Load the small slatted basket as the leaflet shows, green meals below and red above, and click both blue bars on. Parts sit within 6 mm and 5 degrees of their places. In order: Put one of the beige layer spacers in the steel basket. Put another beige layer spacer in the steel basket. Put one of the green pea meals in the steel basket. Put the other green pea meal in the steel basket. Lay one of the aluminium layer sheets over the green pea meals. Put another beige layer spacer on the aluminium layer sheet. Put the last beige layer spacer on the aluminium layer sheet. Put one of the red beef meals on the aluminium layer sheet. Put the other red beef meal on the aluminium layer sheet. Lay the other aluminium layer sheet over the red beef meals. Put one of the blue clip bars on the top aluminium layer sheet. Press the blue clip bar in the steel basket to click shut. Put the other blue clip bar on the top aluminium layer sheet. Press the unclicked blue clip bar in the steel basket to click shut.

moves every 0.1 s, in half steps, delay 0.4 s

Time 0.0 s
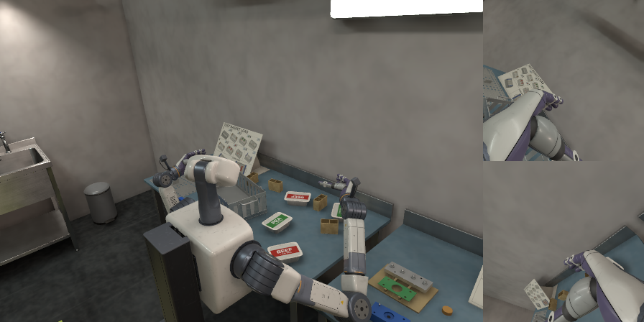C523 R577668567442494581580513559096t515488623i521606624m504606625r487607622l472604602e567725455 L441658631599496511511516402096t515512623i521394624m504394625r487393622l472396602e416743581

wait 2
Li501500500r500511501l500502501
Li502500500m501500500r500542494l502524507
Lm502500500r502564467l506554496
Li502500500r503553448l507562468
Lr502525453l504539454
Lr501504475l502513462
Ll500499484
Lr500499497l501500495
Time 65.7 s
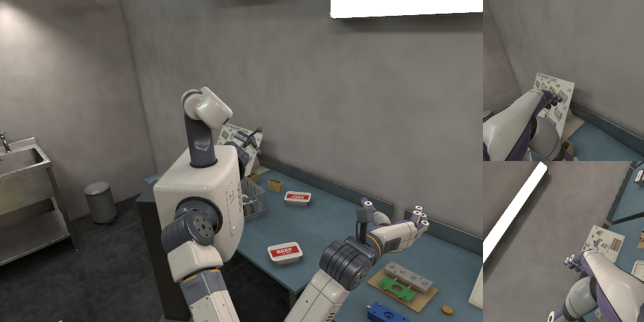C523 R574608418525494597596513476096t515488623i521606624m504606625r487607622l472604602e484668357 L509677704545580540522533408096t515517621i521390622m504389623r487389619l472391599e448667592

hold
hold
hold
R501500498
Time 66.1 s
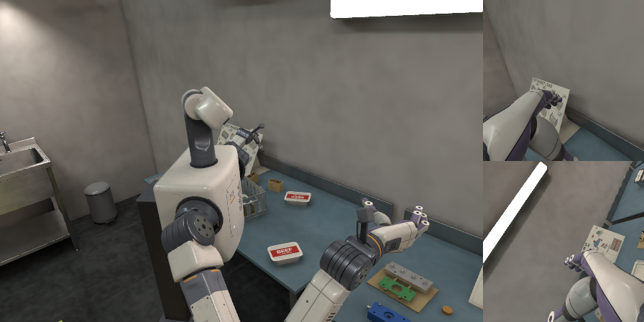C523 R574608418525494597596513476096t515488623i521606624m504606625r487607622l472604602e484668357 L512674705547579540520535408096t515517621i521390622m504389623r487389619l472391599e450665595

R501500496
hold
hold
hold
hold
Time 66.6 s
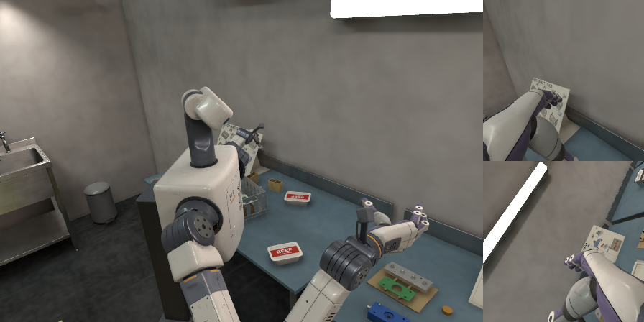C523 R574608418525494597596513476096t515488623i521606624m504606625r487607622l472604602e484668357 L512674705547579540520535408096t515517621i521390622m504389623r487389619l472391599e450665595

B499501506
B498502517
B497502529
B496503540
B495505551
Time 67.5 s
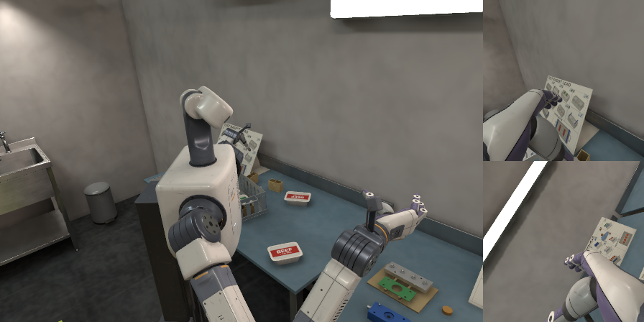C523 R579608435513494599598513488096t515488623i521606624m504606625r487607622l472604602e497668364 L482674712542579546531535412096t515517621i521390622m504389623r487389619l472391599e434665596

B493509576
B494510575
B495510572
B496509567
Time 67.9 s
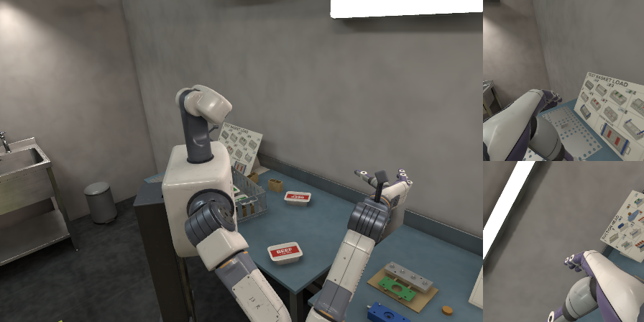C523 R583608468491494599599513509096t515488623i521606624m504606625r487607622l472604602e518668381 L428674718531579553550535420096t515517621i521390622m504389623r487389619l472391599e407665593

B497508561
B498507551
B498506541
B498504531
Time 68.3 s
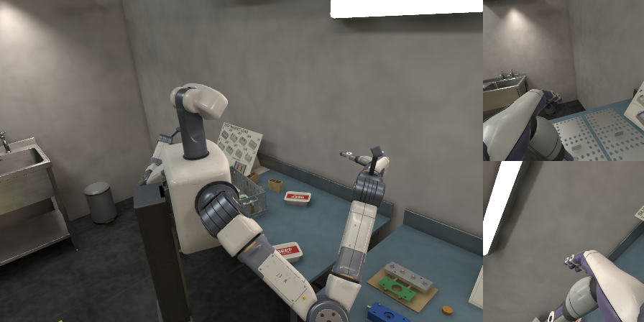C523 R580608502470494595594513531096t515488623i521606624m504606625r487607622l472604602e537668403 L374674712519579559566535433096t515517621i521390622m504389623r487389619l472391599e381665586

B500502519
hold
hold
hold
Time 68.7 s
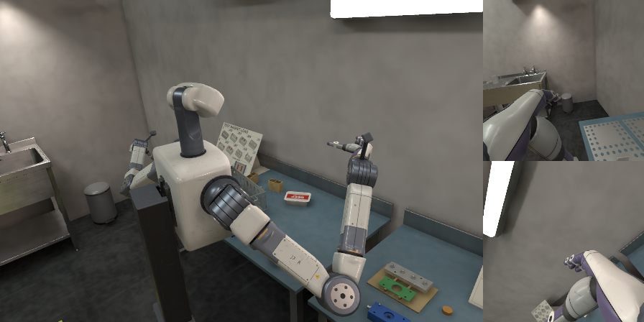C523 R575608522458494590589513543096t515488623i521606624m504606625r487607622l472604602e545668418 L344674703511579561574535442096t515517621i521390622m504389623r487389619l472391599e367665579

hold
hold
hold
hold
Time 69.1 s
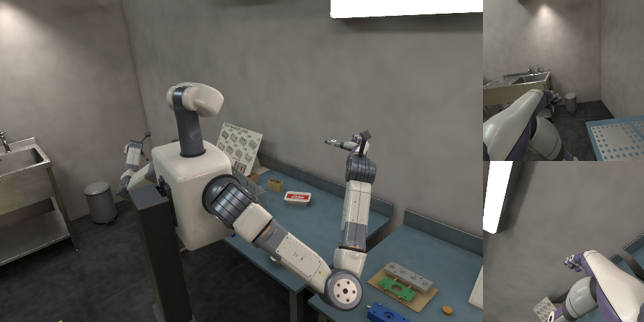C523 R576608523457494590589513544096t515488623i521606624m504606625r487607622l472604602e546668419 L342674702510579561575535443096t515517621i521390622m504389623r487389619l472391599e366665578

hold
hold
hold
hold
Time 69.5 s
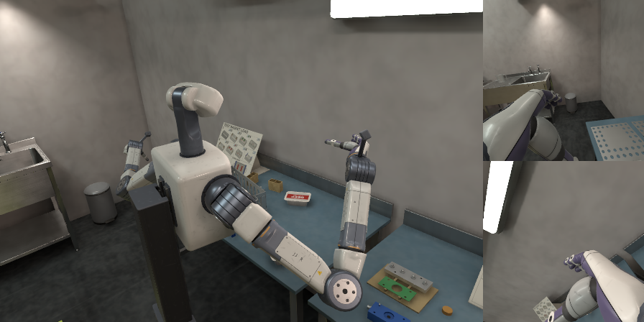C523 R575608524457494590589513544096t515488623i521606624m504606625r487607622l472604602e546668419 L342674702510579561575535443096t515517621i521390622m504389623r487389619l472391599e366665578

hold
R500506500e500506500 L500506500e500506500
R500516500e500516500 L500516500e500516500
R500528500e500528500 L500528500e500528500
R500538500e500538500 L500538500e500538500
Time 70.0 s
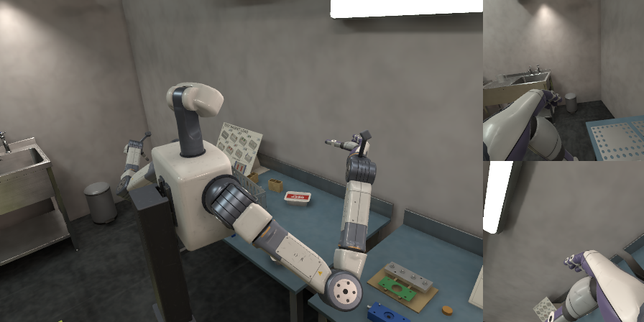C523 R575608523457494590589513544096t515488623i521606624m504606625r487607622l472604602e546668419 L342674702510579561575535443096t515517621i521390622m504389623r487389619l472391599e366665578

R500548500e498546499 L500548500e502546501
R500558500e494552498 L500558500e502550499
R500554500e496550499 L500554500e502550499
R500550500e498548499 L500548500e500548500
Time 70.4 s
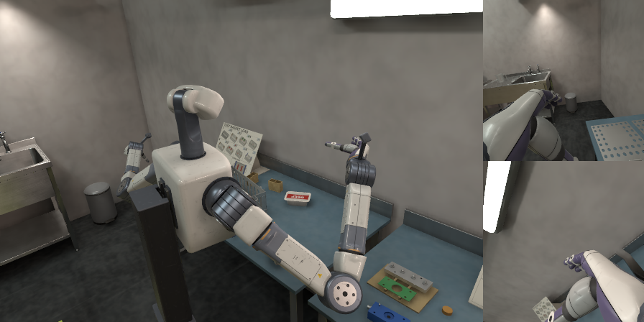C523 R575612523457494590589513544096t515488623i521606624m504606625r487607622l472604602e546673419 L342678702510579561575535443096t515517621i521390622m504389623r487389619l472391599e366670578

R500546500e500546500 L500546500e500546500
R500544500e502544501 L500542500e500544500
R500544500e502544501 L500542500e500544500
R500546500e500546500 L500544500e500546500
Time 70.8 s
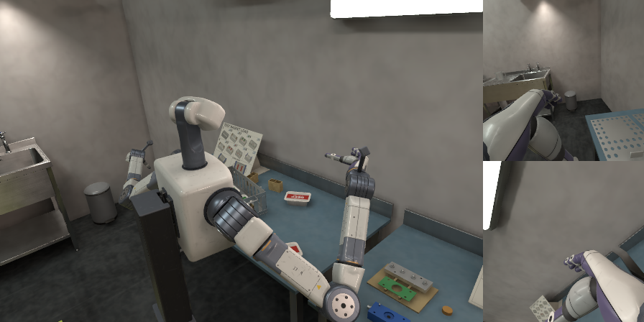C523 R575621524457494590589513544096t515488623i521606624m504606625r487607622l472604602e545681419 L342687702510579561575535443096t515517621i521390622m504389623r487389619l472391599e367677578

R500548500e500546500 L500548500e500546500
R500548500e500546500 L500548500e500546500
R500544500e502544501 L500546500e500546500
R500544500e502544501 L500544500e500544500
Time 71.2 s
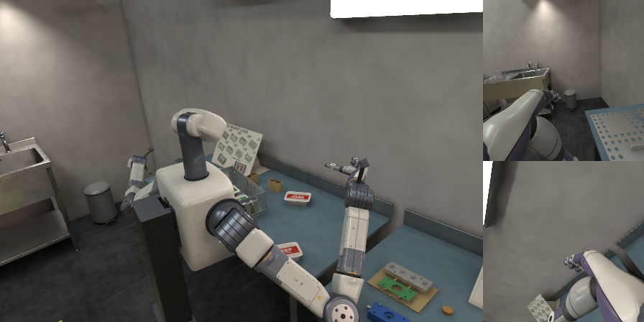C523 R575631524457494590589513544096t515488623i521606624m504606625r487607622l472604602e545692419 L342697702510579561575535443096t515517621i521390622m504389623r487389619l472391599e367689578

R500544500e502544501 L500544500e500544500
R500544500e500544500 L500544500e500544500
R500542500e502544501 L500542500e500544500
R500546500e500546500 L500546500e500546500
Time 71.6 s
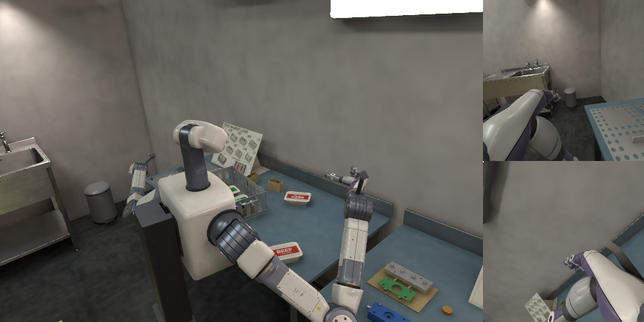C523 R575640524457494590589513544096t515488623i521606624m504606625r487607622l472604602e545702419 L342707702510579561575535443096t515517621i521390622m504389623r487389619l472391599e367698578

R500548500e500548500 L500548500e500546500
R500548500e500546500 L500548500e500546500
R500544500e502544501 L500544500e500546500
R500536500e506540502 L500536500e498542501
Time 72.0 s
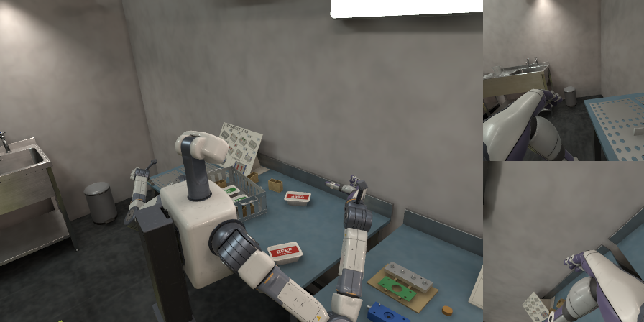C523 R575648524457494590589513544096t515488623i521606624m504606625r487607622l472604602e545708419 L342714702510579561575535443096t515517621i521390622m504389623r487389619l472391599e366705578

R500526500e507534504 L500526500e498534501
R500516500e505520504 L500516500e498520501
L500506500
hold
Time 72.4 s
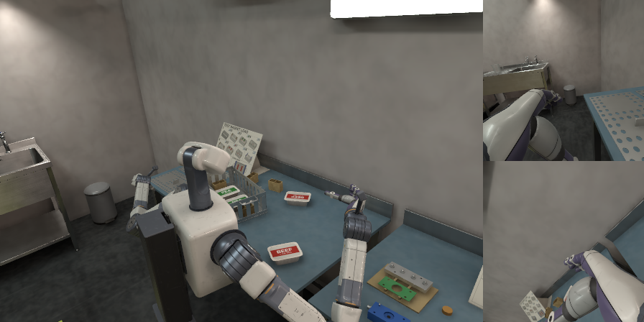C523 R575658524457494590589513544096t515488623i521606624m504606625r487607622l472604602e545719419 L342725702510579561575535443096t515517621i521390622m504389623r487389619l472391599e366716578

hold
Ll500499499
Lt500499500i501501501m500501500r500508502l499500500
Lt500497502i501503502m501502501r500538498l501521508
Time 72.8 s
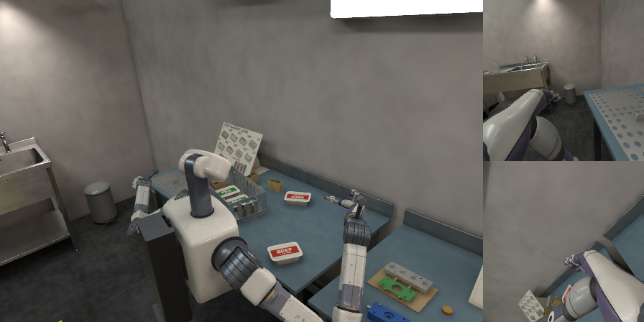C523 R575661524457494590589513544096t515488623i521606624m504606625r487607622l472604602e546722420 L342727702510578561575535443096t515517621i521390622m504389623r487389619l472391599e366718578

Lt500496502i502504502m501503502r501566474l505554500
Lt500496502m502504502r502558453l507567473
Li501502501r501533451l506547455
Lr501508473l502517460
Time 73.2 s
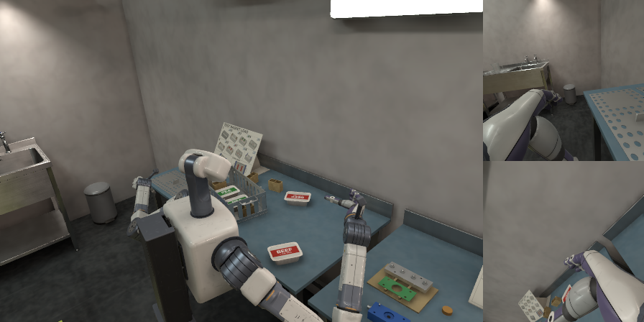C523 R575661524457494590589513544096t515488623i521606624m504606625r487607622l472604602e546722419 L342727702510579561575535443096t515516621i522391623m505390623r487401621l472396602e366718578

Lr501501489l501501483
Lr501500495l500499494
L503498518502502501500t500488501i500512501m500512500
L508496549506508500500r500500498
